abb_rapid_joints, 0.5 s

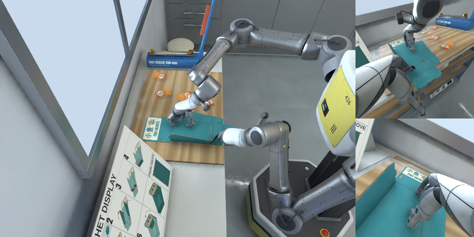R joints 76 45 -74 91 -127 60 -102, 691 -56 19, 3 21 -98, 100 -4 2, 27, tips 15 21 122, 17 81 123, 7 47 80, -11 43 72. L joints 25 13 -32 141 26 -110 57, 468 25 45, -15 -36 -92, -97 22 7, 73, tips 9 10 133, 15 -111 135, 7 -47 81, -11 -43 71. Torso joints 585. Base. Camera 623 670 932, 7 -64 -76, -100 -8 -3
T_ROB_R: MoveAbsJ [76.2,45.5,-73.8,91.4,-127.1,60.0,-102.2], vmax, fine, tool0;
T_ROB_R: g_MoveTo 27.4;
T_ROB_R: Set_thumb [14.8,20.6,121.9];
T_ROB_R: Set_index [16.5,81.4,123.5];
T_ROB_R: Set_middle [6.7,47.0,80.2];
T_ROB_R: Set_ring [-10.9,43.0,71.7];
T_ROB_L: MoveAbsJ [25.2,13.4,-32.2,140.6,25.6,-109.7,57.0], vmax, fine, tool0;
T_ROB_L: g_MoveTo 72.8;
T_ROB_L: Set_thumb [8.8,10.0,133.0];
T_ROB_L: Set_index [15.2,-110.9,134.6];
T_ROB_L: Set_middle [6.6,-47.0,80.5];
T_ROB_L: Set_ring [-10.7,-43.4,71.2];
Set_torso [584.8];
Set_base [0.0,0.0,0.0];

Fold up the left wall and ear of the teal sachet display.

T_ROB_R: MoveAbsJ [75.6,45.3,-74.1,91.5,-128.4,59.5,-101.5], vmax, fine, tool0;
T_ROB_R: g_MoveTo 30.6;
T_ROB_R: Set_thumb [13.8,18.1,124.3];
T_ROB_R: Set_index [16.6,81.5,123.5];
T_ROB_R: Set_middle [6.7,47.0,79.9];
T_ROB_R: Set_ring [-11.0,43.0,71.8];
T_ROB_L: MoveAbsJ [29.9,14.4,-30.1,130.7,28.8,-103.2,55.1], vmax, fine, tool0;
T_ROB_L: g_MoveTo 74.1;
T_ROB_L: Set_thumb [8.7,10.1,133.3];
T_ROB_L: Set_index [17.1,-113.1,134.5];
T_ROB_L: Set_middle [6.6,-47.0,80.8];
T_ROB_L: Set_ring [-10.7,-43.5,71.6];
Set_base [-0.1,-0.1,0.0];
